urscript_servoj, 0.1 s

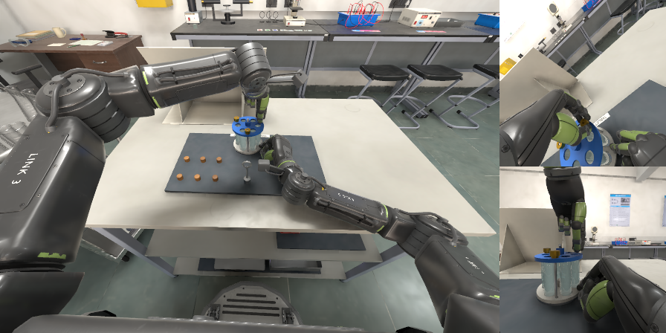R joints 48 33 -71 115 -20 -61 114, 547 -19 876, 62 54 -57, 78 -32 54, 0, tips 21 44 81, 17 51 125, 6 43 74, -10 41 66, -22 39 60. L joints 101 14 -91 80 63 -75 65, 594 -10 963, 8 -1 -100, -99 9 -8, 7, tips 16 -35 124, 24 -55 125, 5 -59 125, -10 -41 57, -21 -40 52. Torso joints 307. Base. Head 2 48. Camera 94 5 1275, 67 3 -74, 4 -100 0
servoj([0.8443, 0.5810, -1.2306, 2.0090, -0.3406, -1.0669, 1.9963]) # right
rq_move(255) # right
set_thumb([0.021, 0.044, 0.081]) # right
set_index([0.017, 0.051, 0.125]) # right
set_middle([0.006, 0.043, 0.074]) # right
set_ring([-0.010, 0.041, 0.066]) # right
set_little([-0.022, 0.039, 0.060]) # right
servoj([1.7623, 0.2400, -1.5798, 1.4016, 1.1001, -1.3052, 1.1427]) # left
rq_move(237) # left
set_thumb([0.016, -0.035, 0.124]) # left
set_index([0.024, -0.055, 0.125]) # left
set_middle([0.005, -0.059, 0.125]) # left
set_ring([-0.010, -0.041, 0.057]) # left
set_little([-0.021, -0.040, 0.052]) # left
set_torso([0.307])
set_base([0.000, 0.000, 0.0000])
set_head([0.0410, 0.8383])

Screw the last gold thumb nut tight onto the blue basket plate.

servoj([0.8403, 0.5780, -1.2336, 1.9977, -0.3377, -1.0605, 1.9987]) # right
rq_move(254) # right
set_thumb([0.021, 0.045, 0.080]) # right
set_index([0.016, 0.052, 0.125]) # right
set_ring([-0.010, 0.040, 0.066]) # right
set_little([-0.022, 0.039, 0.061]) # right
servoj([1.7207, 0.3368, -1.5337, 1.3820, 1.2952, -1.0673, 0.6264]) # left
rq_move(255) # left
set_thumb([0.015, -0.050, 0.119]) # left
set_index([0.022, -0.048, 0.123]) # left
set_middle([0.005, -0.051, 0.121]) # left
set_little([-0.021, -0.041, 0.051]) # left
